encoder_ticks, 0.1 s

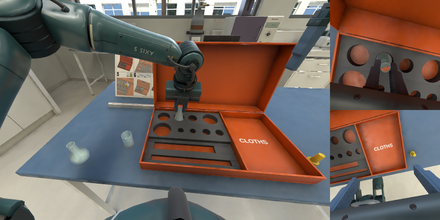R joints -15 136 42 91 -43 104 -149, 379 -296 282, 0 0 -100, 0 -100 0, 110. L joints 124 7 -114 91 -71 70 -103, 476 -21 77, 28 1 -96, 0 -100 -1, 18. Torso joints 258. Base. Head 5 38. Camera 115 7 349, 79 7 -61, 9 -100 0
1877,3601,2525,3088,1554,3226,354,110,3462,2125,752,3084,1236,2841,876,18,258,0,0,2048,2104,2479

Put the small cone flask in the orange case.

1878,3601,2525,3088,1554,3226,354,110,3462,2125,752,3084,1236,2841,876,36,258,0,0,2048,2103,2479
